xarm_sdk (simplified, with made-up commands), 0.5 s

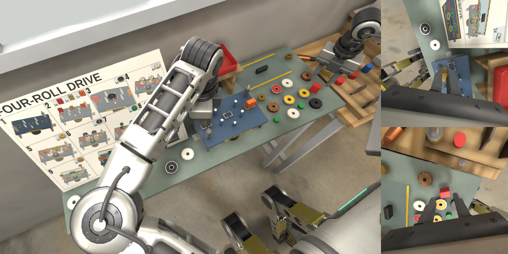R 395 -343 65, 1 0 -100, -93 -38 -1, 42. L 440 125 157, 0 1 -100, 84 -54 0, 11. Camera 211 267 624, 42 -20 -89, -51 -86 -4
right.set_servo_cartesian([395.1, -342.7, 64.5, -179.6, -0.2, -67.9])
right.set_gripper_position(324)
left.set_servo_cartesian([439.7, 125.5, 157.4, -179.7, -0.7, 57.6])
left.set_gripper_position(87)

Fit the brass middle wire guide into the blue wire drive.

left.set_servo_cartesian([448.0, 26.4, 123.1, -180.6, -0.5, 81.3])
left.set_gripper_position(0)
